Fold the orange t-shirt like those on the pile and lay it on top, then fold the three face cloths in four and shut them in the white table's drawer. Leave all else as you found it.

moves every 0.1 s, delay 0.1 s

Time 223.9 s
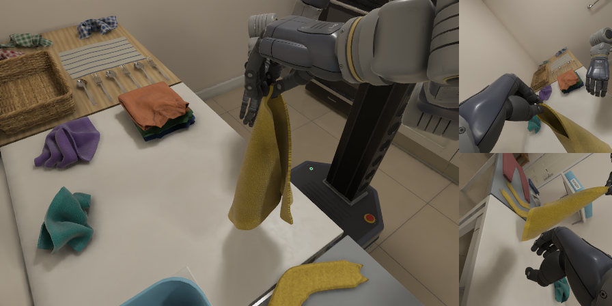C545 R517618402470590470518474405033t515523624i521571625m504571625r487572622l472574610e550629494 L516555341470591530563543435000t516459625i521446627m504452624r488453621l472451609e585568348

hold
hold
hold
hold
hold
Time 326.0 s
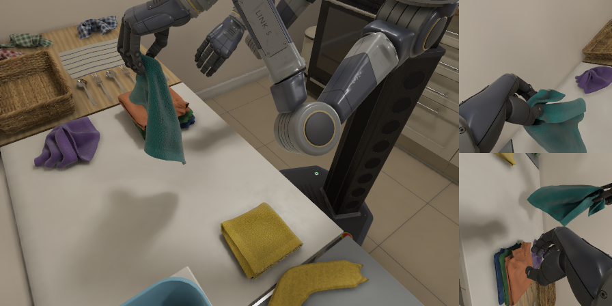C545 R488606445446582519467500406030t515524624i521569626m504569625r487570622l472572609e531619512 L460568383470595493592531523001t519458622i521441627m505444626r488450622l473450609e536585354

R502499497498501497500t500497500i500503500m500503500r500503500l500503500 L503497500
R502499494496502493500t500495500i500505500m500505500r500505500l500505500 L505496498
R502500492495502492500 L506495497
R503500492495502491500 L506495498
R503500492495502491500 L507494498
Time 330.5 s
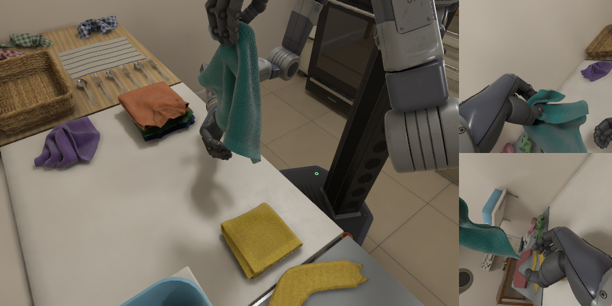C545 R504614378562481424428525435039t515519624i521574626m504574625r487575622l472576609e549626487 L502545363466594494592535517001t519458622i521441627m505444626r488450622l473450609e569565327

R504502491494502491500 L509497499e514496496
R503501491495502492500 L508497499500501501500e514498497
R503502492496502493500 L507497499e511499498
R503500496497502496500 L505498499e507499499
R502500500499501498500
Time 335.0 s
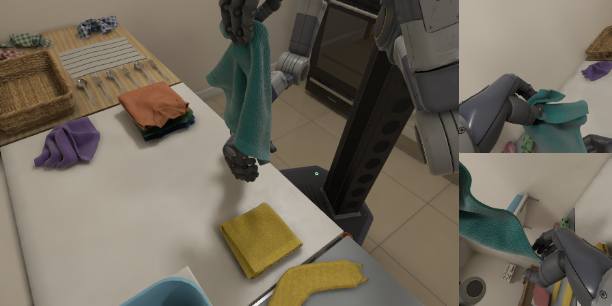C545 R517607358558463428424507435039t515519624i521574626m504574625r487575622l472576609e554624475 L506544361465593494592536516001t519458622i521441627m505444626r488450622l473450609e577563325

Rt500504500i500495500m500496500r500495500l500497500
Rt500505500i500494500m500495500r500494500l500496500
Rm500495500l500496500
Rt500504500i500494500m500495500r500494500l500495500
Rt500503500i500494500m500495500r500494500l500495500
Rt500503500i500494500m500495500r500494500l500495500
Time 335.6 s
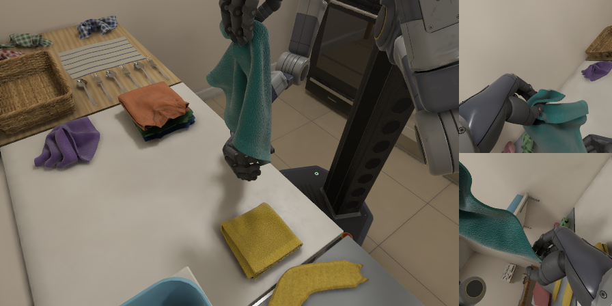C545 R517607358558463428424507435027t515525624i521567626m504568625r487567622l472571609e554624475 L506544361465593494592536516001t519458622i521441627m505444626r488450622l473450609e577563325

Rt500503500i500494500m500495500r500494500l500495500
Rt500503500i500494500m500495500r500494500l500494500
Rt500503500i500494500m500495500r500494500l500494500
Rt500504500i500494500m500495500r500494500l500494500
Rt500504500i500494500m500495500r500494500l501494500
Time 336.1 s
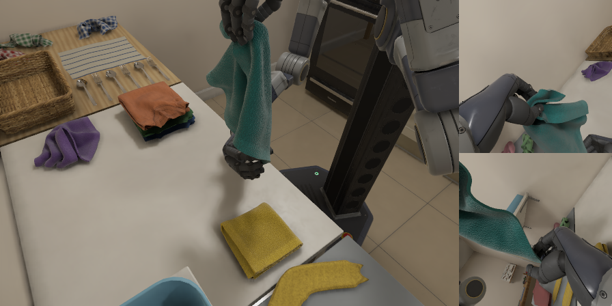C545 R517607358558463428424507435015t515529624i521557626m504560625r487558622l472562609e554624475 L506544361465593494592536516001t519458622i521441627m505444626r488450622l473450609e577563325

Rt500504500i500493499m500495500r500494500l501494500
Rt500504500i500493499m500495500r500494499l500494500
Rt500504500i500494499m500495500r500494499l500494500
Rt500505500m500495500l500494500
Rt500505500m500495500l500495500
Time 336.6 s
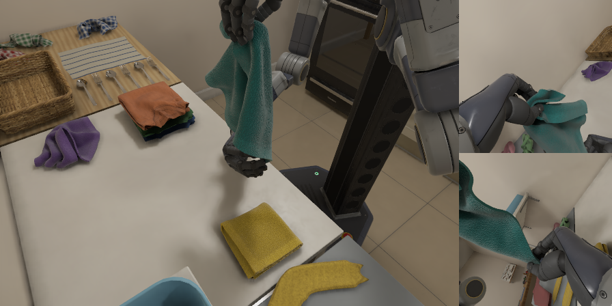C545 R517607358558463428424507435002t515533625i521550625m504553626r487549621l472553610e554624475 L506544361465593494592536516001t519458622i521441627m505444626r488450622l473450609e577563325

Rt500507500m500495500
Rt500508500
Rt501512497i499494498m500497498
Rt503529488i498483493m501491495
Rt506543476i497474487m501486492
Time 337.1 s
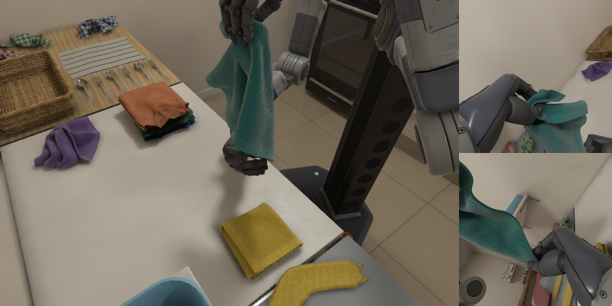C545 R517607358558463428424507435000t515536626i521551626m504550626r487547621l472549610e554624475 L506544361465593494592536516001t519458622i521441627m505444626r488450622l473450609e577563325

Rt506547471i497472485m501484491
Ri496473485
hold
hold
Rm501488493
hold
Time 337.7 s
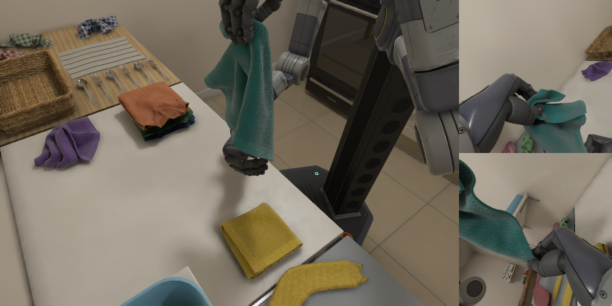C545 R517607358558463428424507435000t516538625i522550626m504546625r487547621l472549610e554624475 L506544361465593494592536516001t519458622i521441627m505444626r488450622l473450609e577563325

hold
hold
hold
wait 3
B500500502
B499500509
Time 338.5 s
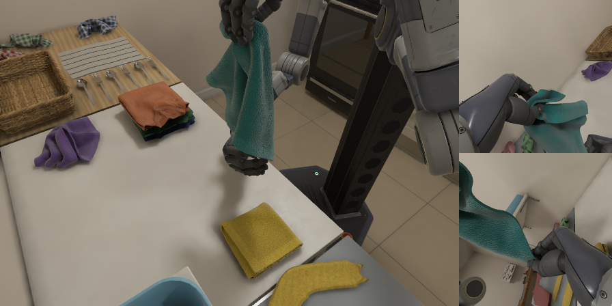C545 R517607358558463428424507435000t516538625i522550626m504546625r487547621l472549610e554624475 L506544361465593494592536516001t519458622i521441627m505444626r488450622l473450609e577563325

B498500521
B497500533
Lm500515492 B496500544
B495500553
B495500561
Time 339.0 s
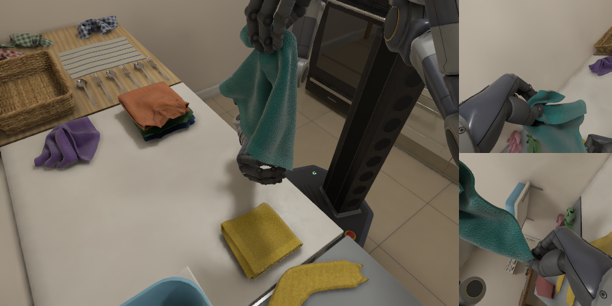C545 R528607351565463434431507428000t516538625i522550626m504546625r487547621l472549610e553624470 L517544353466593491590536525001t519458622i521441627m504444626r488450622l473450609e591563323

B494500568
B493500573
B493499575
B493499575
B493500574
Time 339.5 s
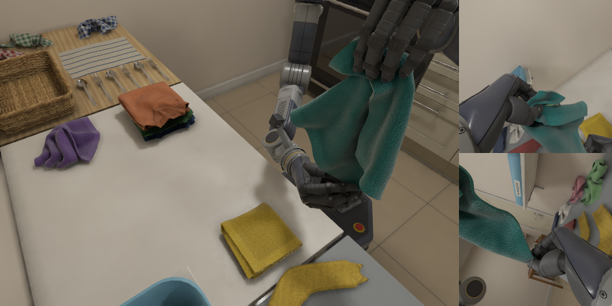C545 R561607336580463453452507413000t516538625i522550626m504546625r487547621l472549610e554624458 L549544335469593482581536547001t518458622i521441627m502444626r488450622l473450609e628563326

B494500570
R500500501 B494500565
B495500558
B496500549
Li498530486 B497500539
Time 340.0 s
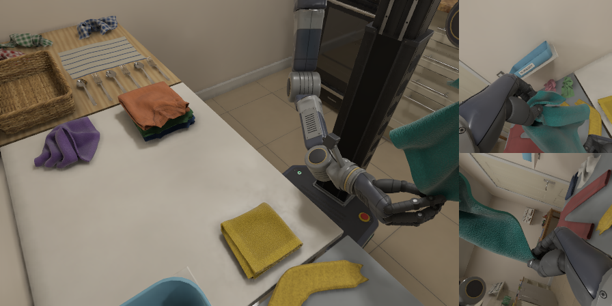C545 R596607330589463475476507403000t516538625i522550626m504546625r487547621l472549610e558624447 L585544326475593475566536566001t518458622i521441627m502444626r487450622l473450609e664563338

B497500528
B498500516
Lt504462477r500502500
Lm503516492
Lr500503499
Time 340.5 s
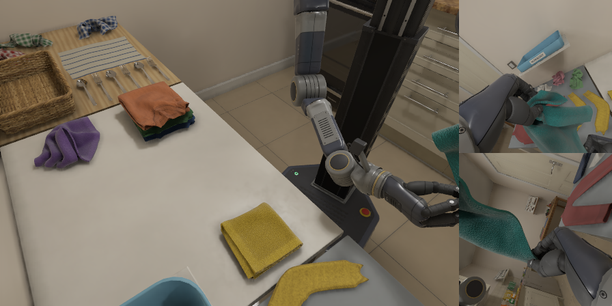C545 R609607331591463483485507401000t516539625i522550626m504546625r487547621l472549610e560624443 L598544326477593472559536572001t518458622i522441627m502444626r487450622l473450609e675563345

hold
hold
hold
hold
hold
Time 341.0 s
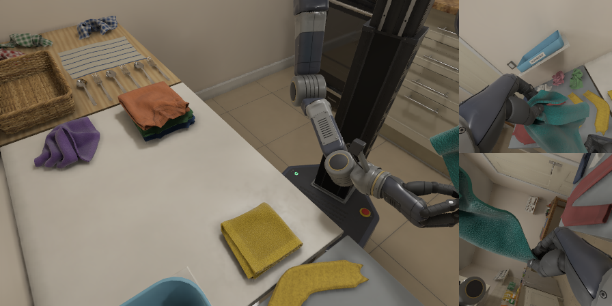C545 R608607331591463483485507401000t516539625i522550626m504546625r487547621l472549610e560624443 L598544326477593473559536572001t520458623i523441627m508443627r487451622l473450609e675563345

R491496503501502504500 L494500499500502500500
R482492505503503508500 L489500497500503500500
R478489506504504509500 L486500497500504500500
R477488507504504509500 L485500497499505500500
R477488507504504510500 L486500496499505500500
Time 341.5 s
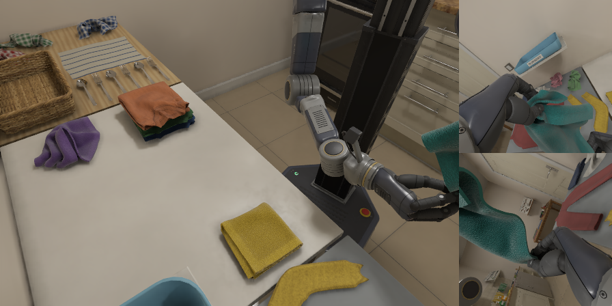C545 R602605332593472478480510403000t516539625i522550626m504546625r487547621l472549610e556626446 L594544324476593474562535570001t520458623i523441627m508443627r487451622l473450609e673564343

R476488507504505511500 L485501496499504500500
R474486508505505512500 L484502496500505500500
R473486509505505513500 L483502497500506500500
R472486508505505513500 L483502497499506500500
R471485508506506513500 L483502497499505500500
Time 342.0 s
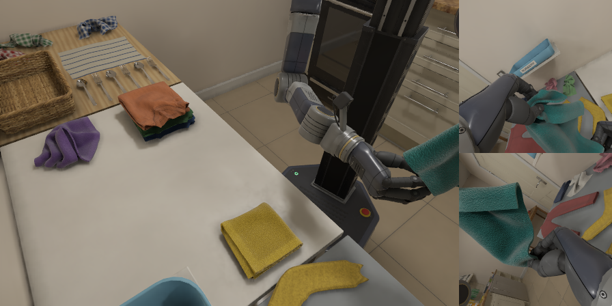C545 R588599335594495467468512406000t516539625i522550626m504546625r487547621l472549610e548627450 L585545321474593476569536563001t520458623i523441627m508444627r487451622l473450609e667565341

R470484509506506514500 L482502498500506501500
R470484510506506515500 L482503499500506500500
R469483510506506515500 L481505501500506500500e491502497
R468482510506507515500 L480505502500506500500
R468482511506507515500 L479506503499507500500
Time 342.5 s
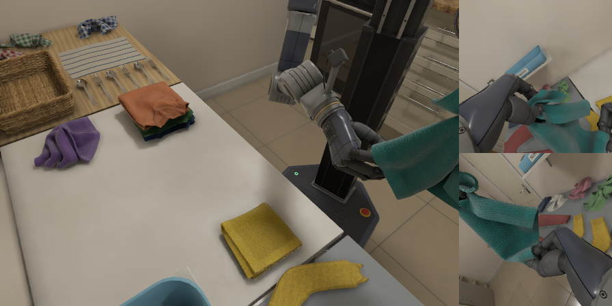C545 R571591339587524458454513412000t516539625i522551626m504546625r487547621l472549610e543625447 L575548319471593479575535555001t521458623i523441627m508444627r487452622l473450609e661567339

R468482511506506515500 L479507504499507500500
R468482511506506515500 L479508506500507500500
R468482512506506515500 L478508507500507500500
R468481513506506515500 L478508507500507500500
R468481513506506515500 L478509508500507500500
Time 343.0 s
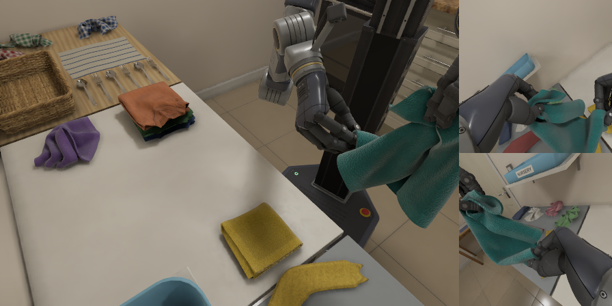C545 R553583345570552452440507420000t517539625i522551626m504546625r487547621l472549610e535618439 L563552321469594483582535545001t521458623i523441627m508444627r487452622l473450609e654569337

R468481512506506515500 L478509508500507500500
R468481512506507515500 L479509508500507500500e489503498
R468481513506507515500 L480510508500507500500
R469481513506506515500 L480509508500507500500
R470482513506506514500 L480509508501508499500
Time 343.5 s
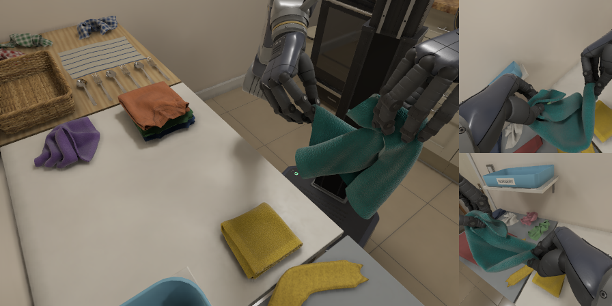C545 R534574351546575452429497429000t517539625i522551626m504545625r487547621l472549610e523606430 L551558325468594487588535534000t521458623i523441627m508444627r487452622l473450609e647572336

R470482513506506514500 L481509508502508499500
R471482513506506515500e479475498 L482509507502507499500
R471483513506507515500 L482509508501507499500
R473484512507507515500 L483510509501507499500
R474484512507507516500 L484510508502507499500
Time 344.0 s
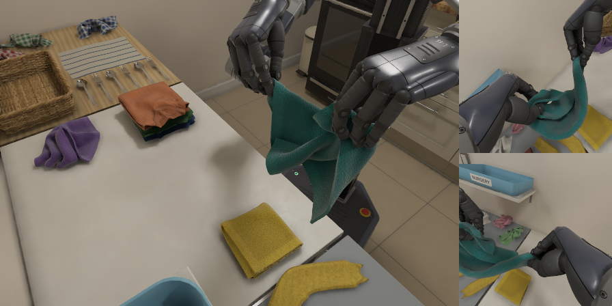C545 R516565358517589457424485437000t517539625i522551626m504545625r487547621l472549610e513593428 L541563329469595495592532522000t522458623i523441627m508444626r487452622l473450609e639574336

R475484512506507516500 L484509507502506499500
R476485512506506515500 L485509508501506499500
R477485512506506514500 L486509508501506499500
R477486511505506513500 L486509507502506499500
R479487511505506513500 L487509508501506499500
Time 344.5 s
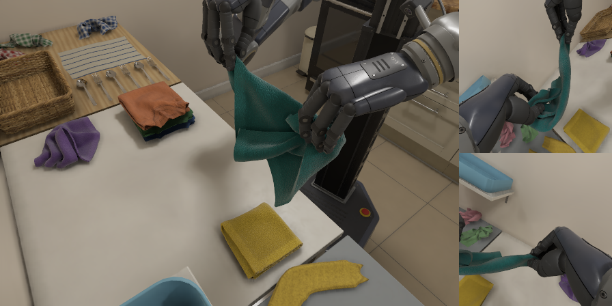C545 R501556364486594469423470444000t517539625i522551626m504545625r487547621l472549610e505582429 L532569333471596501595529512000t522458623i523441627m508444626r487452622l473450609e632576336

R480487510505506512500 L488509508501505499500
R481488510504505511500 L489508507501505499500e491500501
R482489510504505511500 L490507506501505499500e491500501
R484489509504504511500 L490506506501504500500e491500501
R486490508504504509500 L492507506501504500500
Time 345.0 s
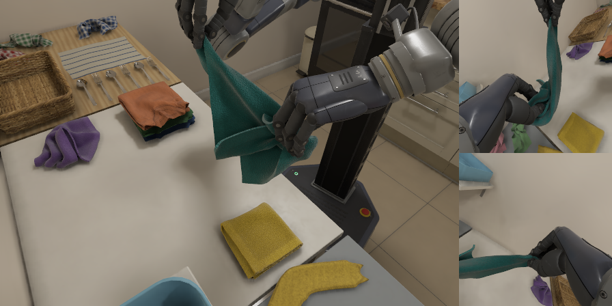C545 R488550370462591480425458449000t517539625i522551626m504545625r487547621l472549610e499576432 L525574336473596507596527502000t522458623i523441627m508444626r487452622l473450609e627577337

R492494506502503505500 L496504504
hold
R500499501500500501500
hold
hold
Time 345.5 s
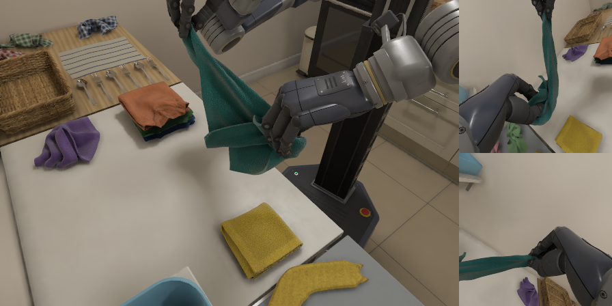C545 R484547372454587485427453450000t517539625i522551626m504545625r487547621l472549610e497573434 L522576338474596509596527499000t522458623i523441627m508444626r487452622l473450609e625577337

hold
L501500501
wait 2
L501499502500501499500t498470483i497523490m497512494r500496501l498497501
L501499503500501498500t495494496i499503497m497498498r499485502l497485502
L500499503499501498500t493519502i499487499m497483500r499474502l498476501
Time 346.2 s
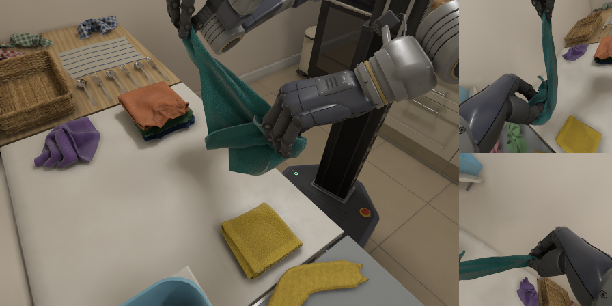C545 R484547372454587485427453450000t517539625i522551626m504545625r487547621l472549610e497574434 L523576338474596509597526499000t522458623i522441627m508444626r487452622l473450609e625577337

L500499503499501498500t493526502i499482499m498479499r499473500l501476499
L500498503499501498500t492529502i499482499m498481499r501484499
L500498504499501498500t495523499i499490499m499490499r501493498l502492499
L500498504499502498500t498507500i500498500m499498500
L500498504t501498500m500501500
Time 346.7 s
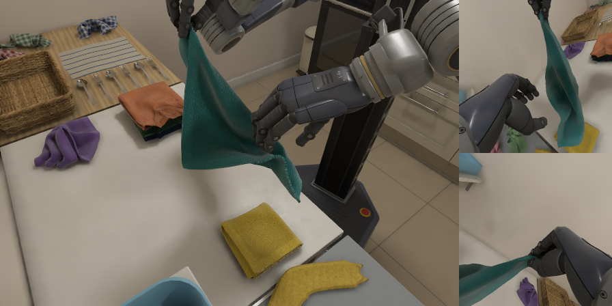C545 R484547372454587485427453450000t517539625i522551626m504545625r487547621l472549610e497573434 L523576339478597508597522497050t514486624i521422625m504422625r487423622l472422609e623574337

L499498503499501499500t501494500
L500498503499501498500t501495500i500501500
L500498503499501498500
L500498503499501498500
L500499503
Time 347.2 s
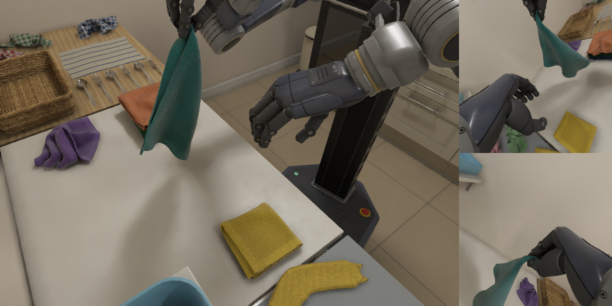C545 R484547372454587485427453450000t517539625i522551626m504545625r487547621l472549610e497573434 L522575340481598507598519495046t515484624i521423626m504423625r487422622l473420609e621572337

hold
hold
hold
hold
L501499501499500500500
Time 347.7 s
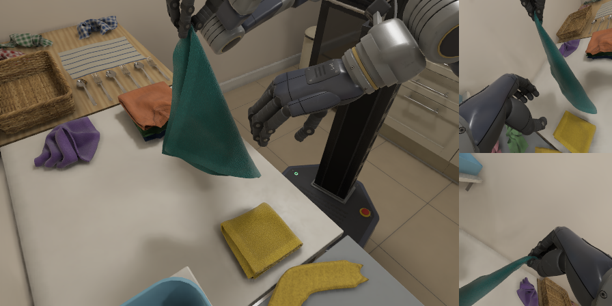C545 R484547372454587485427453450000t517539625i522551626m504545625r487547621l472549610e497573434 L522575341483598506598518494045t515483624i521423626m504423625r487422622l473420609e621572337

L504499502497501500500
L507499504495502499500
L509500505494503499500
L510500506492504499500
L511501507491505499500
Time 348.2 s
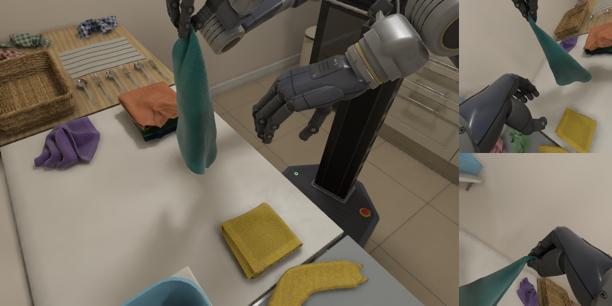C545 R484547372454587485427453450000t517539625i522551626m504545625r487547621l472549610e497573434 L524575341484599500598516490045t515483624i521423626m504423625r487422622l473420609e622571336

L512500507490506499500
L513501508489506499500
L514502509488506499500
L514503510488507500500
L514504510488507501500
